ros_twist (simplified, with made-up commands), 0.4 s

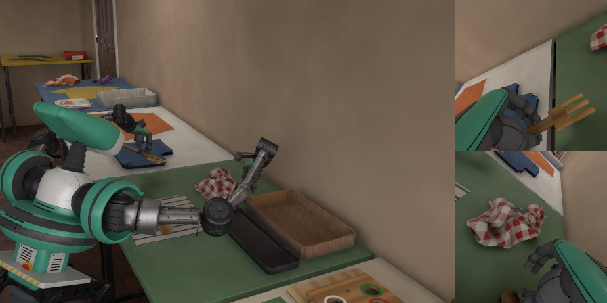R 663 -363 61, 3 -1 -100, 60 80 1, 30, tips 15 25 124, 24 69 126, 6 69 125, -10 40 66, -21 39 59. L 625 138 105, 7 0 -100, -100 0 -7, 12, tips 15 -32 125, 25 -58 126, 7 -59 125, -10 -43 56, -22 -41 51. Base. Camera -726 -1144 768, 79 51 -33, 55 -84 3

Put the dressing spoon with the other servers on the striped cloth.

right_twist: {linear: {x: 0.078, y: -0.015, z: -0.021}, angular: {x: -0.04, y: -0.05, z: 0.34}}
right_gripper: {position: 0.030}
right_thumb: {thumb_x: 0.000, thumb_y: 0.000, thumb_z: 0.000}
right_index: {index_x: 0.000, index_y: 0.000, index_z: 0.000}
right_middle: {middle_x: 0.000, middle_y: 0.000, middle_z: 0.000}
right_ring: {ring_x: 0.000, ring_y: 0.000, ring_z: 0.000}
right_little: {little_x: 0.000, little_y: 0.000, little_z: 0.000}
left_twist: {linear: {x: 0.000, y: 0.000, z: 0.000}, angular: {x: 0.00, y: 0.00, z: 0.00}}
left_gripper: {position: 0.000}
left_thumb: {thumb_x: 0.000, thumb_y: 0.000, thumb_z: 0.000}
left_index: {index_x: 0.000, index_y: 0.000, index_z: 0.000}
left_middle: {middle_x: 0.000, middle_y: 0.000, middle_z: 0.000}
left_ring: {ring_x: 0.000, ring_y: 0.000, ring_z: 0.000}
left_little: {little_x: 0.000, little_y: 0.000, little_z: 0.000}
cmd_vel: {linear: {x: 0.000, y: 0.000}, angular: {z: 0.000}}
